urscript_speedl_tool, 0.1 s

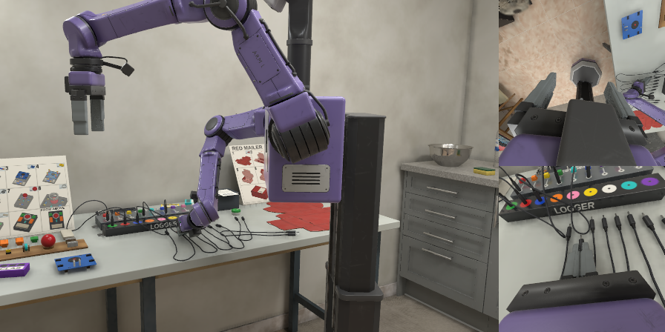R -234 477 1491, -48 54 69, 82 0 57, 5. L -361 75 988, 0 100 0, 0 0 100, 94. Base. Camera 503, 0 16 99, 100 -1 0

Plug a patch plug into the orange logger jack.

speedl(in_tool([0.216, -0.008, -0.083, -0.03, -0.80, 0.02]), a=5) # right
rq_move(254) # right
speedl(in_tool([0.000, 0.000, 0.000, 0.00, 0.00, 0.00]), a=5) # left
rq_move(0) # left
set_base([0.000, 0.000, 0.00])
